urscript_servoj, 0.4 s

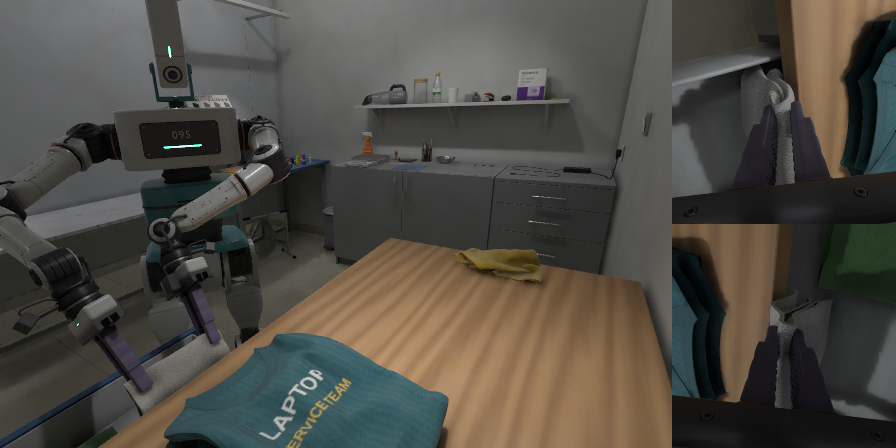R joints 64 34 -79 70 -101 44 87, 643 -132 827, 40 42 -81, -70 -44 -57, 11. L joints 81 -4 -113 75 51 -79 37, 552 -4 828, 54 24 -81, 65 50 58, 13. Torso joints 395. Base. Camera 1287 0 1299, -88 35 -31, 38 92 -3
servoj([1.1085, 0.5942, -1.3796, 1.2279, -1.7554, 0.7679, 1.5185]) # right
rq_move(232) # right
servoj([1.4055, -0.0699, -1.9733, 1.3015, 0.8938, -1.3835, 0.6464]) # left
rq_move(229) # left
set_torso([0.395])
set_base([0.000, 0.000, 0.0000])

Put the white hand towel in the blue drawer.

servoj([1.0636, 0.5608, -1.3692, 1.1684, -1.7542, 0.6808, 1.4654]) # right
rq_move(244) # right
servoj([1.3652, -0.0961, -2.0143, 1.2335, 0.8386, -1.3654, 0.6556]) # left
rq_move(240) # left
